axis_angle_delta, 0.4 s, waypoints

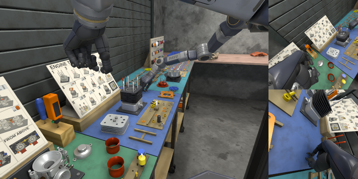R 623 -308 10, 31 -16 -94, 46 89 0, 7, tips 15 31 124, 15 63 126, 7 44 74, -10 40 66, -21 39 60. L 461 438 357, -6 -17 -98, -94 34 0, 8, tips 17 -31 106, 18 -63 107, 7 -44 74, -10 -40 66, -22 -39 59. Base. Camera 231 735 457, 39 -84 -37, -91 -41 -4

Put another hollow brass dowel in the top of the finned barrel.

right position: -5.6 1.1 0.0; rotation: 0.00 0.01 1.00 11.7; gripper: 0.8; thumb: 0.0 0.0 0.0; index: 0.0 0.0 0.0; middle: 0.0 0.0 0.0; ring: 0.0 0.0 0.0; little: 0.0 0.0 0.0
left position: 0.0 0.0 -0.1; gripper: 0.7; thumb: 0.0 0.0 0.0; index: 0.0 0.1 0.0; middle: 0.0 0.0 -0.1; ring: 0.0 0.0 0.0; little: 0.0 0.0 -0.1
base: 0.0 0.0 0.0
